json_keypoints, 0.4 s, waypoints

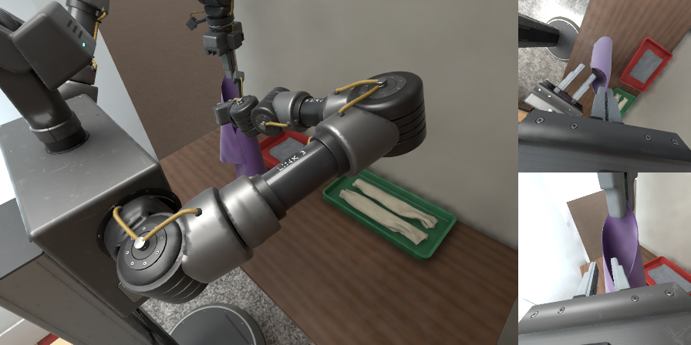R 447 121 1350, 29 91 -31, 95 -30 0, 24. L 489 129 1431, 5 2 -100, 96 26 5, 2. Base. Camera 54 -508 1755, 45 58 -68, 73 -67 -9
{"right": {"points": [412.5, 12.5, 1387.8, 425.5, 128.0, 1350.5, 467.9, 114.6, 1350.5]}, "left": {"points": [483.5, 126.3, 1551.3, 499.6, 131.7, 1432.0, 478.5, 125.9, 1430.9]}, "base": [0.0, 0.0, 0.000]}

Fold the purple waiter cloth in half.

{"right": {"points": [420.4, 33.1, 1377.2, 432.1, 149.0, 1340.5, 474.6, 136.1, 1340.2]}, "left": {"points": [483.6, 126.4, 1551.4, 498.8, 131.5, 1432.0, 479.5, 126.2, 1431.0]}, "base": [0.1, 0.0, 0.000]}
